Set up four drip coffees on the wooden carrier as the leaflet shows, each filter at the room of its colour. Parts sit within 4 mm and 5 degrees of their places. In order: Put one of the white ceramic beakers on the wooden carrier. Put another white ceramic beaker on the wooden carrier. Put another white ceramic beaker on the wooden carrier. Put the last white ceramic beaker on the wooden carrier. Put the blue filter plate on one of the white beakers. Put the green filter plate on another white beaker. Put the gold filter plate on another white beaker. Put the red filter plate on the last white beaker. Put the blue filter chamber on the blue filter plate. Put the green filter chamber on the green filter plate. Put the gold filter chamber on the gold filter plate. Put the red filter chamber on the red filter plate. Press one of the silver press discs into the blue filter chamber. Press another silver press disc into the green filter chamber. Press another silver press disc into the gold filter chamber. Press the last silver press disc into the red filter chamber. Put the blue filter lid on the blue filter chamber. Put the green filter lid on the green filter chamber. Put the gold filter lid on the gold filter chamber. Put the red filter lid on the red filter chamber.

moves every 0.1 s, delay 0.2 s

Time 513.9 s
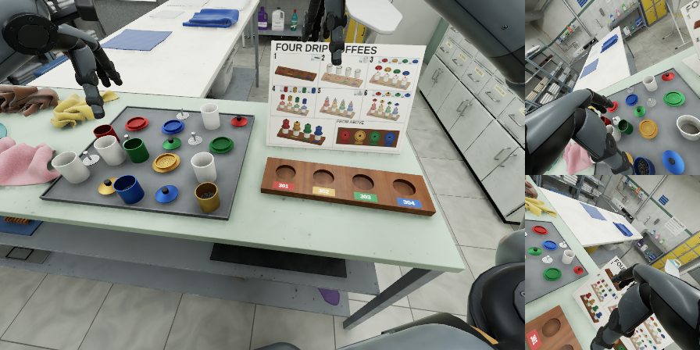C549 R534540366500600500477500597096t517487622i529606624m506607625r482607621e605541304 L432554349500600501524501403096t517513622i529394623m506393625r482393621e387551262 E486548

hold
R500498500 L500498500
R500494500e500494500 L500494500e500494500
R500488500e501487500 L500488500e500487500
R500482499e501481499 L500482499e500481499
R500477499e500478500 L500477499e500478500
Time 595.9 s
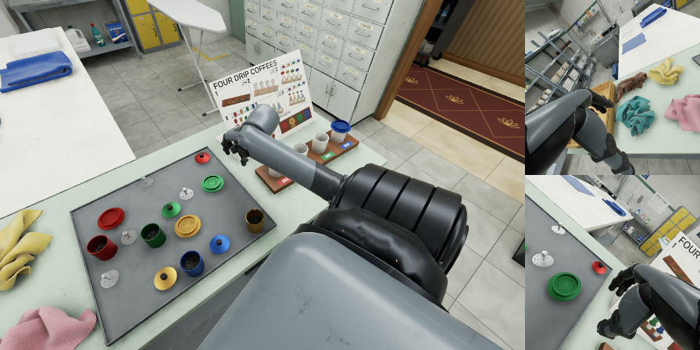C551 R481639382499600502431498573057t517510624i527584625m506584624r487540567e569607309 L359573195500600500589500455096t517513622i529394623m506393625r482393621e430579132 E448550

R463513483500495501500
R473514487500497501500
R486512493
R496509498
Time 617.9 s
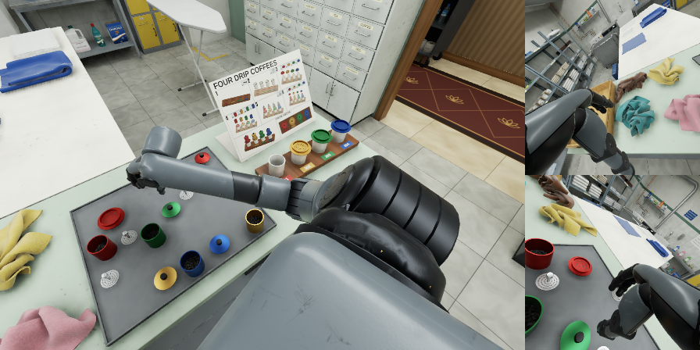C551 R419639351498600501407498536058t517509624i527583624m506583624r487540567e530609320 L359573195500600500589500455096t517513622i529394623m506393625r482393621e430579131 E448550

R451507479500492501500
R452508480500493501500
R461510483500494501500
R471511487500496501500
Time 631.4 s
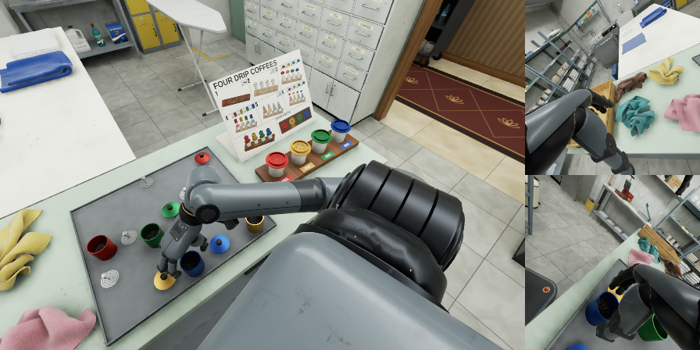C551 R460648300500600500429501430065t517506624i527587625m506588624r487540566e563602320 L359573195500600500589500455096t517513622i529394623m506393625r482393621e430579132 E448550

R500507500t500504500i500496500m500497500
R500505500t500504500i500499500
Rt500501500i500499500m500499500
Rt500503500i500498500m500498500
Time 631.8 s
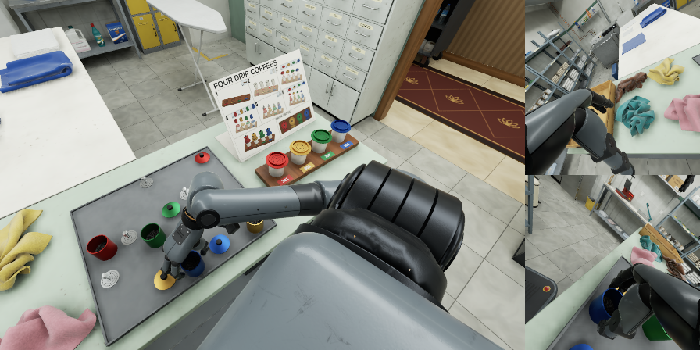C551 R460652300500600500429500430056t517511624i527583625m506583624r487540566e563603319 L359573195500600500589500455096t517513622i529394623m506393625r482393621e430579132 E448550

Rt500507500i500496500m500495500r500500498
Rt500504500r500500501
Rt500504500i500495500m500495500r500500501
Rt500502500i500499500m500499500
Rt501507499i500497499m500498499r500500498
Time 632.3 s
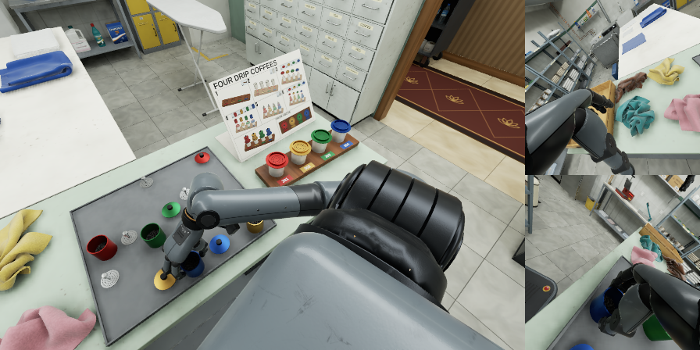C551 R460652300500600500429500430048t517515624i527580625m506579624r487540566e563603319 L359573195500600500589500455096t517513622i529394623m506393625r482393621e430579132 E448550

Rt501513498i500495499m500496499r500500497
Rt501513498i500494499m500495499
Rt501513498i499492499m500493499r500500497
Rr500500497
hold
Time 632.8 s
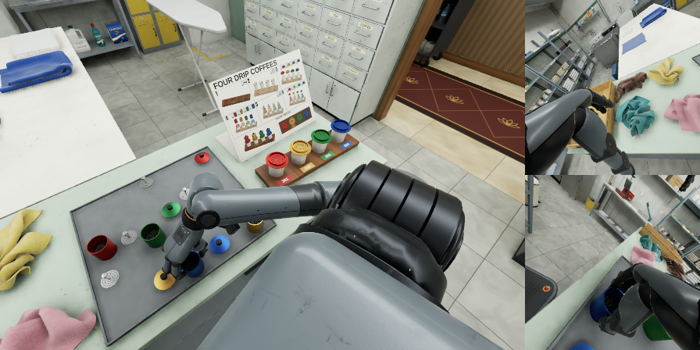C551 R460652300500600500429500430046t517517623i527580624m506579624r487540564e563603319 L359573195500600500589500455096t517513622i529394623m506393625r482393621e430579132 E448550

Rr500500497
R500499500
R500495500
R501491501r500501498
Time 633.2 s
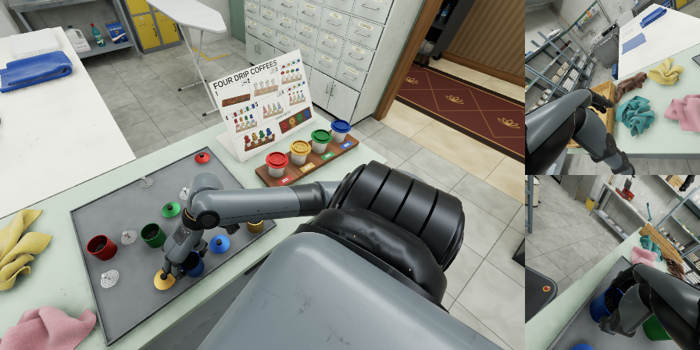C551 R460652300500600500429500430046t517517623i527579624m506578624r487540561e563603319 L359573195500600500589500455096t517513622i529394623m506393625r482393621e430579132 E448550

R503485504
R507480508499502500500
R514479518499505500500r500501498
R522480527500508500500
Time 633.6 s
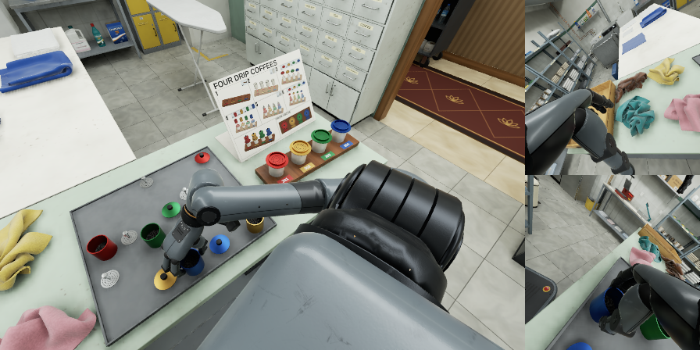C551 R460649301500600500429500430046t517517623i527579624m506578624r487541558e563602320 L359573195500600500589500455096t517513622i529394623m506393625r482393621e430579132 E448550

R528481535500511500500e532481494
R532483540500514500500e534481488
R534486542500516499500e533482485
R533488541500517499500
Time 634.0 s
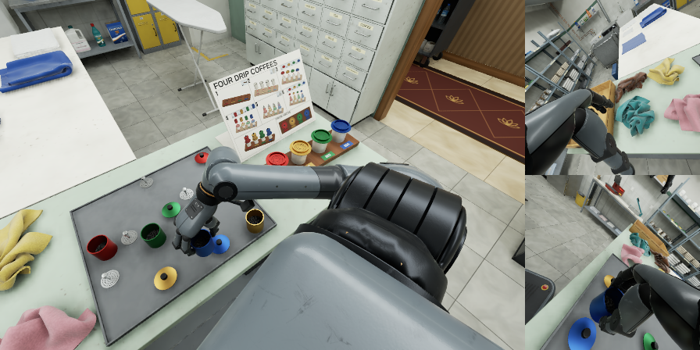C551 R469639312500600500421500439046t517517623i527579624m506578624r487542556e574595320 L359573195500600500589500455096t517513622i529394623m506393625r482393621e430579131 E448550

R532490540500518499500
R531491538500518500500
R530491536500518500500
R529491534500519499500
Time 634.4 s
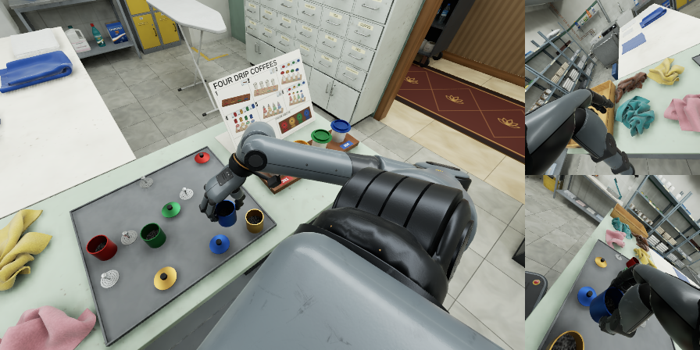C551 R483634330500600500408500461046t517517623i527579624m506578624r487542556e587588312 L359573195500600500589500455096t517513622i529394623m506393625r482393621e430579132 E448550

R529492533500519499500
R528493532500518499500
R527494531500518499500
R527494530500518499500
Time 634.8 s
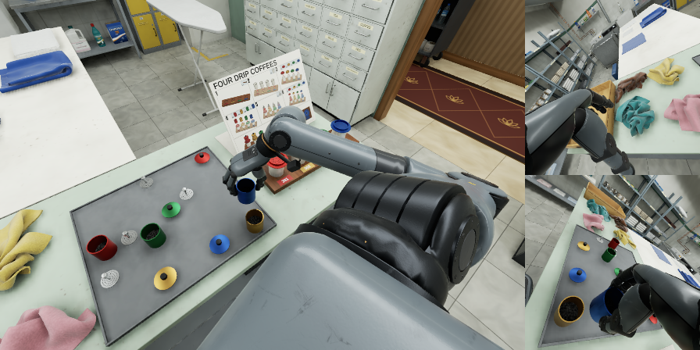C551 R496629345499600499401499488046t517517623i527579624m506578624r487542556e594586303 L359573195500600500589500455096t517513622i529394623m506393625r482393621e430579132 E448550

R527494529501518500500
R527494529501518500500
R527494528500518499500
R527495528500518499500
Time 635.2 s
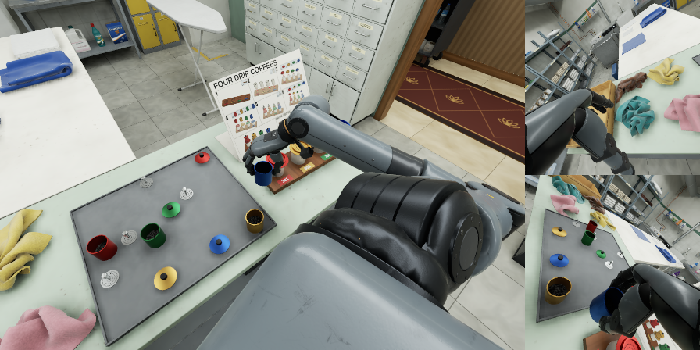C551 R507627359500600500401500516046t517517623i527579624m506578624r487542556e597586297 L359573195500600500589500455096t517513622i529394623m506393625r482393621e430579131 E448550

R527495528500518500500
R527495528500518500500
R527495528500518500500
R527495528500518500500
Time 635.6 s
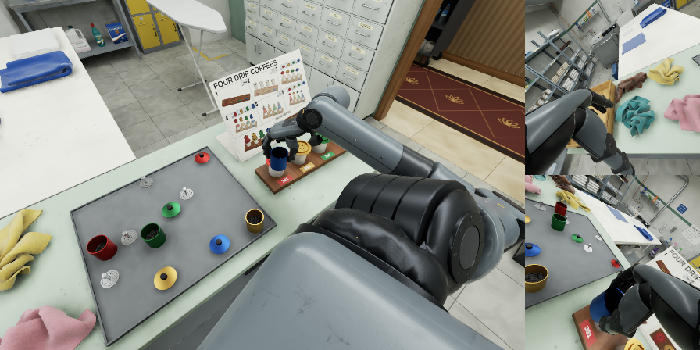C551 R519624371500600499409500542046t517517623i527579624m506578624r487542556e598586294 L359573195500600500589500455096t517513622i529394623m506393625r482393621e430579132 E448550

R528496528501518499500
R529496528501518499500
R530496528500518500500
R531496528500518500500
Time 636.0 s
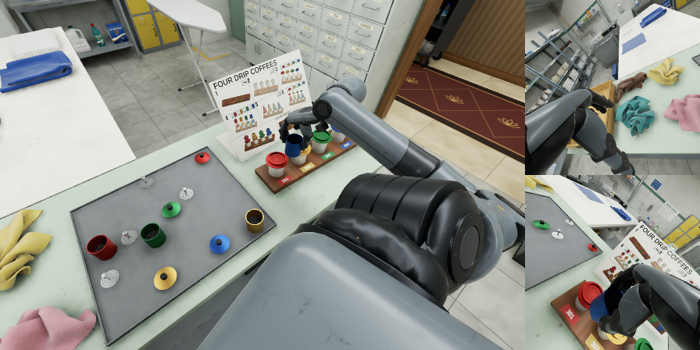C551 R531622384500600500424500565046t517517623i527579624m506578624r487542556e597587294 L359573195500600500589500455096t517513622i529394623m506393625r482393621e430579132 E448550

R532496529500518500500
R533497530500518499500
R534497531501518499500
R536497532501518499500
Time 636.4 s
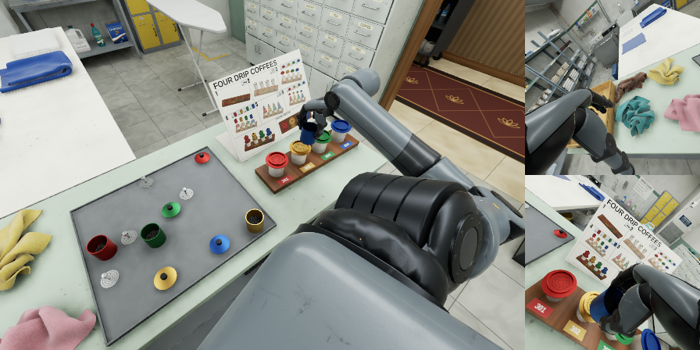C551 R545620397499600499445500584046t517517623i527579624m506578624r487542556e596587297 L359573195500600500589500455096t517513622i529394623m506393625r482393621e430579132 E448550

R538498533500518500500
R539498535500518500500
R541500536500516499500
R540501535501514499500
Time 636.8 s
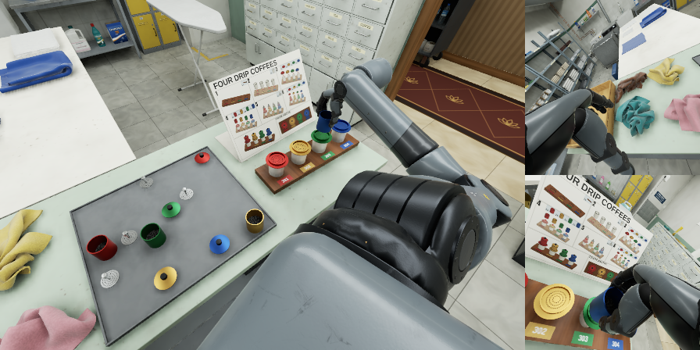C551 R561619411499600499470500595046t517517623i527579624m506578624r487542556e594587303 L359573195500600500589500455096t517513622i529394623m506393625r482393621e430579132 E448550

R533504529501511499500t500513498i500493500m500493498r500501500
R525508522501508499500
R513512512
R504514503e498501502
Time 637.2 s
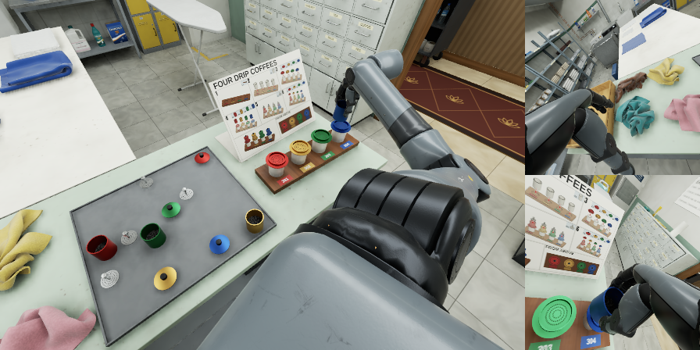C551 R578620426499600499491501600046t517517623i527579624m506578624r486542556e589584313 L359573195500600500589500455096t517513622i529394623m506393625r482393621e430579131 E448550

R500512499e501501499
R499507499500500500500
R499504500
hold
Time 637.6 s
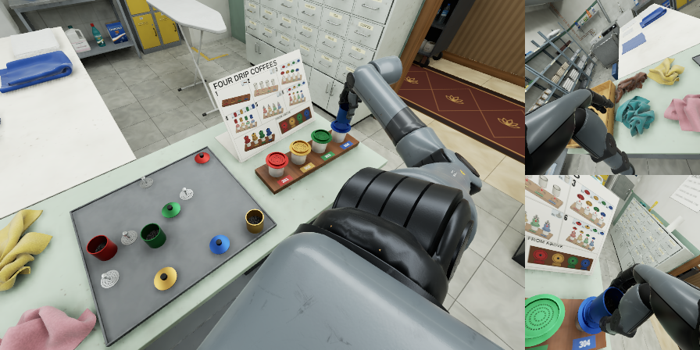C551 R582625429500600500495500600046t516517623i526579625m506578624r486543556e588584315 L359573195500600500589500455096t517513622i529394623m506393625r482393621e430579131 E448550

hold
hold
R500504499
R500509499
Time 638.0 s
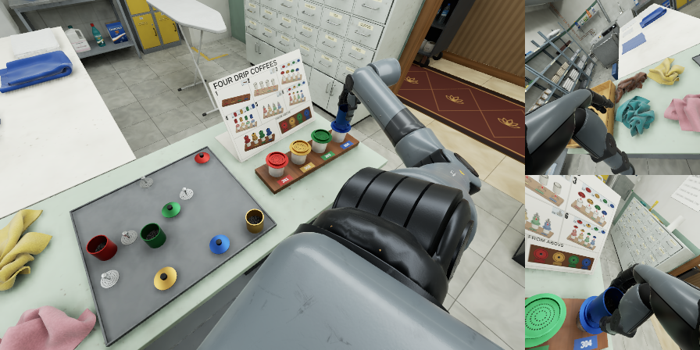C551 R581626429500600500495500600046t516517623i526579625m506578624r486543556e588584315 L359573195500600500589500455096t517513622i529394623m506393625r482393621e430579131 E448550

R500509500
R500506501
R500506500
R500507500
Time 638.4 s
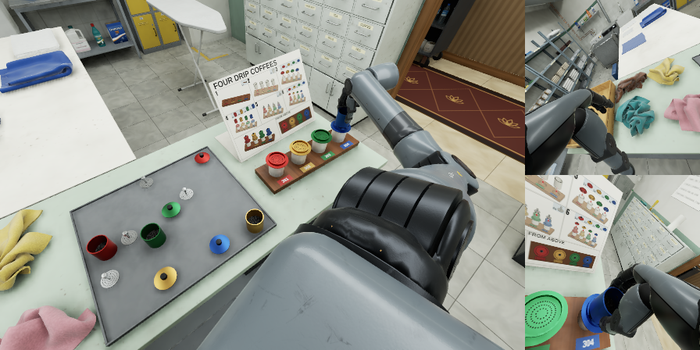C551 R581629429500600500495500600046t516517623i526579625m506578624r486543556e587585315 L359573195500600500589500455096t517513622i529394623m506393625r482393621e430579131 E448550

R500505500
R500503500
R500502500
R500501500
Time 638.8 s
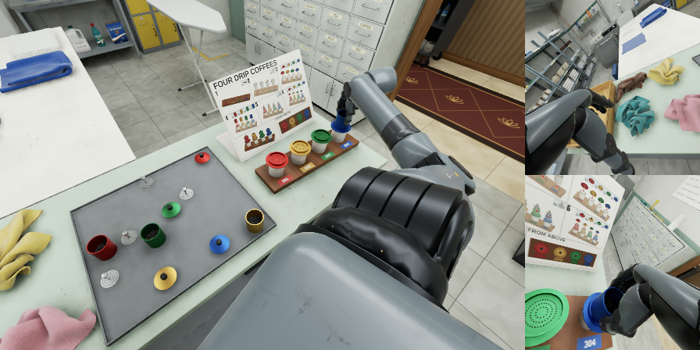C551 R581632429500600500495500600046t516517623i526579625m506578624r486543556e586586315 L359573195500600500589500455096t517513622i529394623m506393625r482393621e430579132 E448550

R500501499
hold
hold
Rt502513498
Rt502510499i500495499m500495499
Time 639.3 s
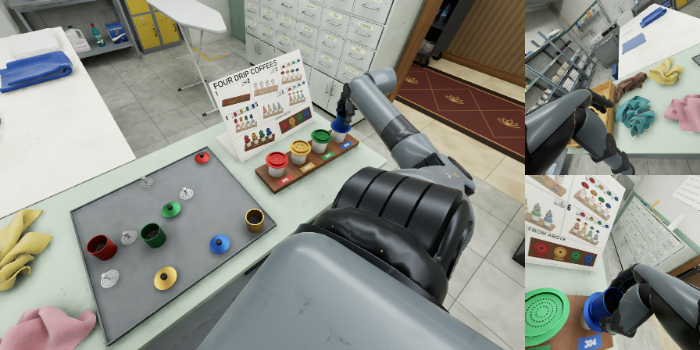C551 R581632429500600500495500600046t516517623i526579625m506578624r486543556e586586315 L359573195500600500589500455096t517513622i529394623m506393625r482393621e430579132 E448550

R500500500t500503500i500498500m500498500
Rt499500500i500501500m500501500
R500499500t499499500i500501500
Rt500498500i500502500m500502500
Rt500498500i500502500m500502500
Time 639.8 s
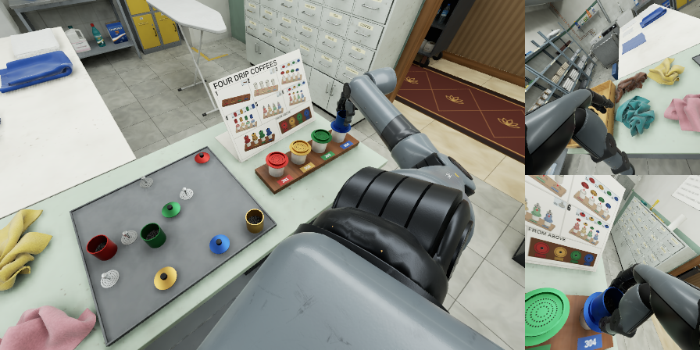C551 R581632429500600500495500600048t516515624i527580625m506579624r486543556e586586315 L359573195500600500589500455096t517513622i529394623m506393625r482393621e430579132 E448550

Rt500494500i500505500m500505500r500499502
Rt500495500i500503500m500504500r500499505
Rr500499505
R500499500t501499500r500499505
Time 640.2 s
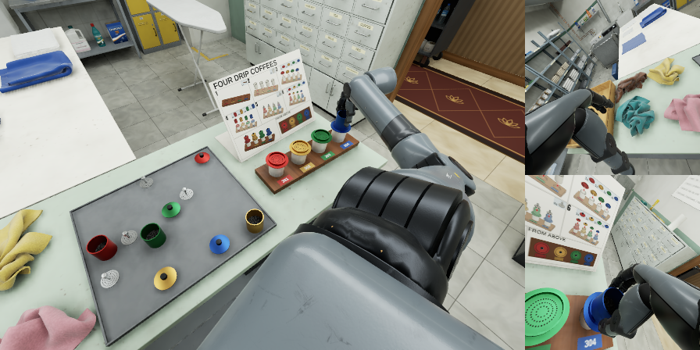C551 R581632429500600500495500600056t516511624i527584625m506583624r487542557e587586315 L359573195500600500589500455096t517513622i529394623m506393625r482393621e430579132 E448550

R500494500r500499505
R500488500t501497500i500502500m500503500r500499504
R500480500t500496500i500503500m500504500r500499503
R497474498t500497500
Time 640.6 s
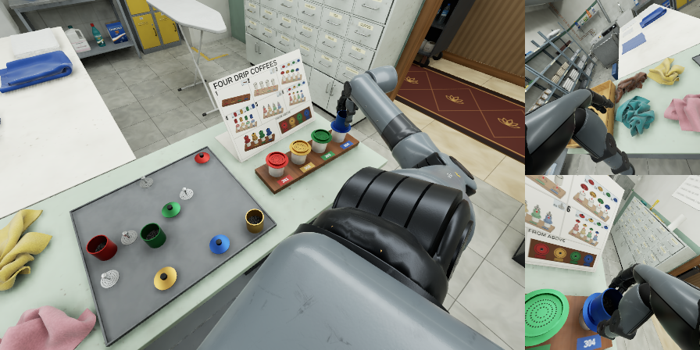C551 R581630429500600500495500600059t517509624i527585625m506584624r487541564e587586315 L359573195500600500589500455096t517513622i529394623m506393625r482393621e430579131 E448550

R486475490500498500500
R474480481500496500500
R465487474500495500500
R459493471500494500500
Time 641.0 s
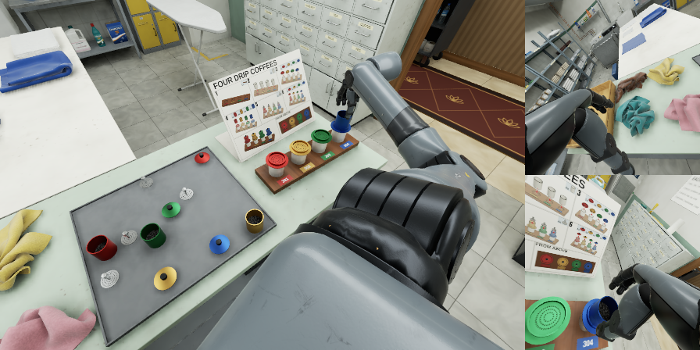C551 R577620426500600500492500600065t517506624i527587625m506588624r487540566e589584313 L359573195500600500589500455096t517513622i529394623m506393625r482393621e430578131 E448550

R457498470500493500500
R457501469499492500500e505505485
R456502469499491500500e504504487
R456503470499490500500e502505489
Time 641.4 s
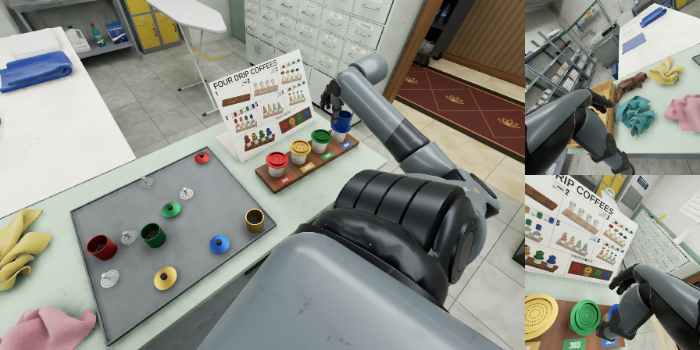C551 R559618413500600501483499599065t517506624i527587625m506588624r487540566e592587306 L359573195500600500589500455096t517513622i529394623m506393625r482393621e430578132 E448550

R456503470499490501500e501505491
R456503470500490501500e501504493
R457504469500489500500
R457504470499489500500
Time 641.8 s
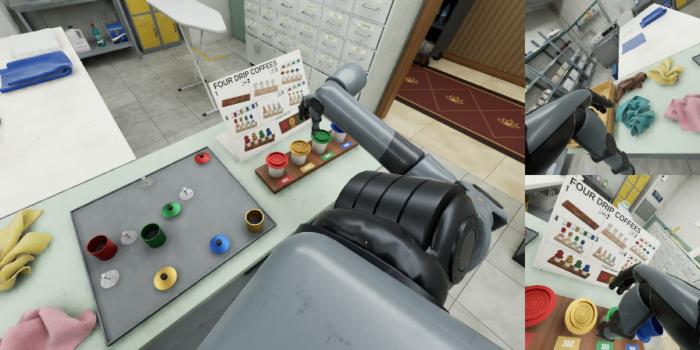C551 R540619400500600500469500595065t517506624i527587625m506588624r487540566e593589301 L359573195500600500589500455096t517513622i529394623m506393625r482393621e430579132 E448550

R457503470499489501500
R457504470500489501500
R457505470500488500500
R456504470500488500500
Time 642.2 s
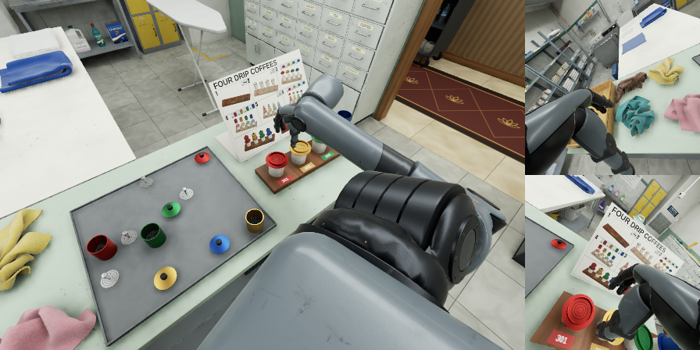C551 R521621386500600500454500589065t517506624i527587625m506588624r487540566e593591299 L359573195500600500589500455096t517513622i529394623m506393625r482393621e430578132 E448550

R456504470499488500500
R457505470499488501500
R457506471500488501500
R457506470500488500500
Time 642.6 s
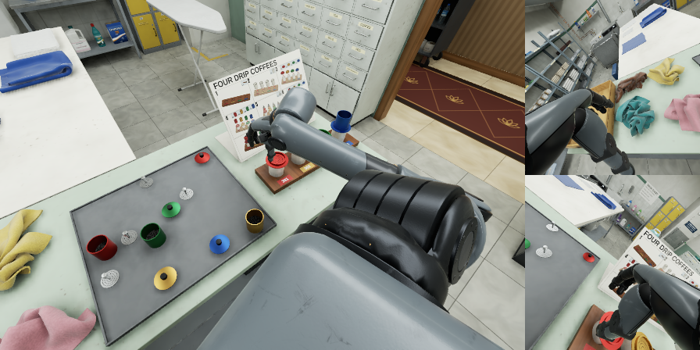C551 R502623373501600500439500579065t517506624i527587625m506588624r487540566e590592302 L359573195500600500589500455096t517513622i529394623m506393625r482393621e430578132 E448550

R457506470500489500500
R457506470500489501500
R457506470499489501500
R457507470499489501500
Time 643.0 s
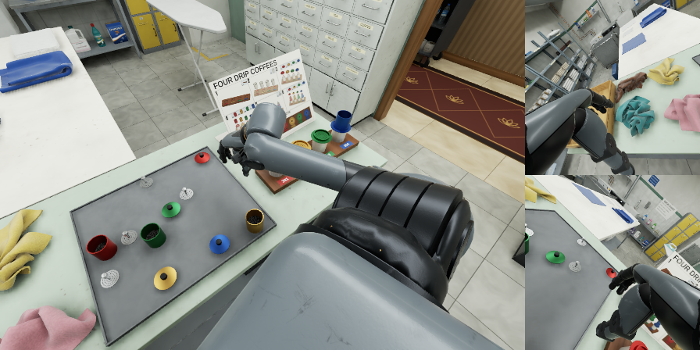C551 R483626359501600500426500567065t517506624i527587625m506588624r487540566e584595309 L359573195500600500589500455096t517513622i529394623m506393625r482393621e430578132 E448550

R457507470500490501500
R457508470500490500500
R457508470500490500500
R457508470499491501500
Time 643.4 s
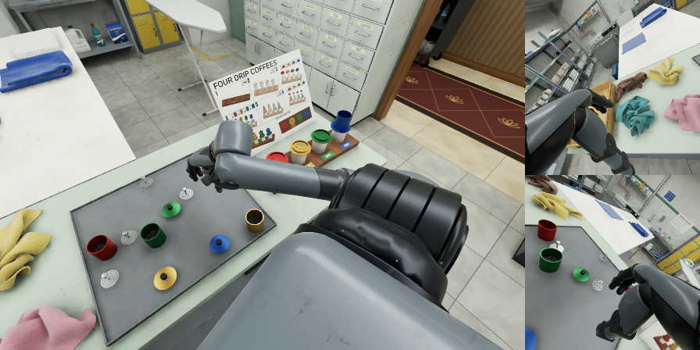C551 R465629346501600500416500554065t517506624i527587625m506588624r487540566e574599316 L359573195500600500589500455096t517513622i529394623m506393625r482393621e430578131 E448550

R457508470499492501500
R458509469500492501500
R458510469500492501500
R459511471500493501500
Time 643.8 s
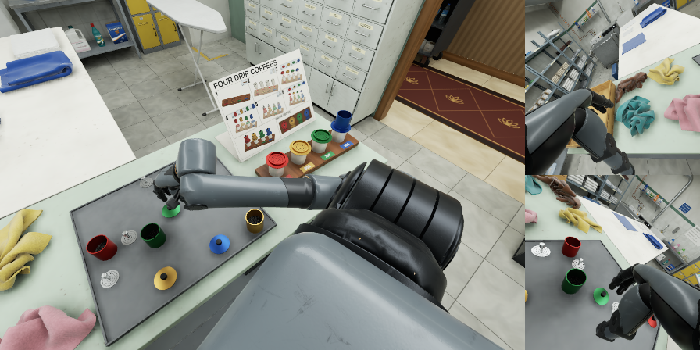C551 R446633333501600500410501543065t517506624i527587625m506588624r487540566e557604321 L359573195500600500589500455096t517513622i529394623m506393625r482393621e430578132 E448550

R466512476500495501500
R476513482
R488512491500499500500
R496509498
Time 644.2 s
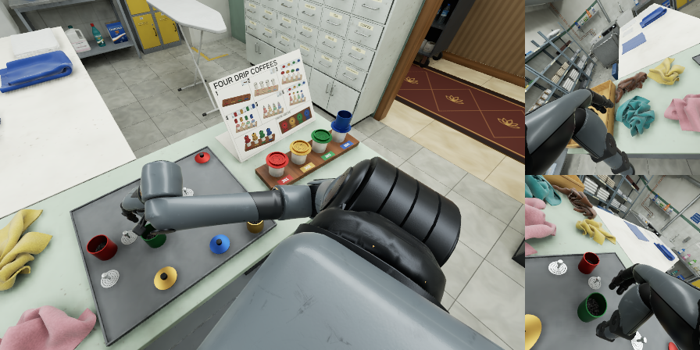C551 R430638321500600500406500535065t517506624i527587625m506588624r487540566e541609321 L359573195500600500589500455096t517513622i529394623m506393625r482393621e430578132 E448550

R500506500
R501503500499500501500
hold
hold
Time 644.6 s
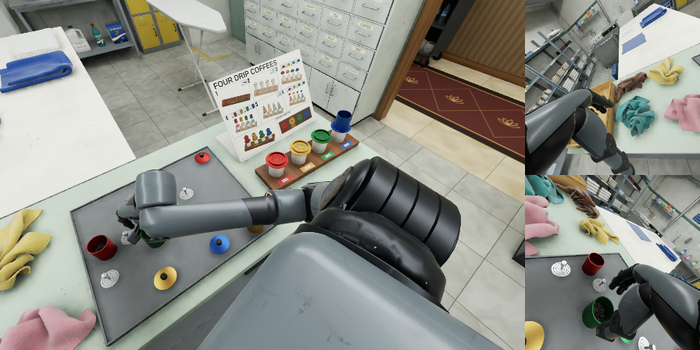C551 R428642320500600500406500534065t517506624i527587625m506588624r487540566e538610319 L359573195500600500589500455096t517513622i529394623m506393625r482393621e430579131 E448550

R500507501
R500515501
R500518501
R500516500t500503500i500498500m500497501
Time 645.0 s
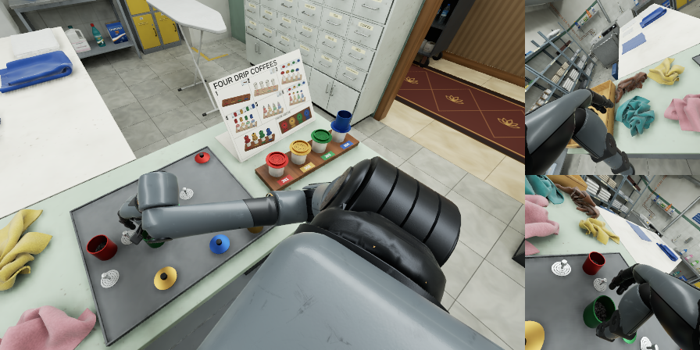C551 R428644320500600500406500534065t517506624i527587625m506588624r487540566e539610319 L359573195500600500589500455096t517513622i529394623m506393625r482393621e430579132 E448550

R500513500t500505500i500496500m500495501
R501511500i500496500m500495500
R501507500t500501500i500499500m500499500
R500504500t500505500i500498500m500498499
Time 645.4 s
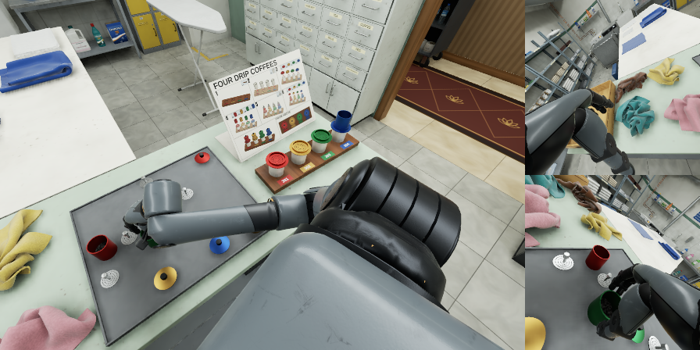C551 R428650320500600500406500534059t517509624i527585625m506585625r487540566e540612317 L359573195500600500589500455096t517513622i529394623m506393625r482393621e430579132 E448550

R500502500t500501500m500499500
Rt500503500m500498500
Rt500507500i500495500m500495500r500500498
Rt500502500i500497500m500498500r500500501
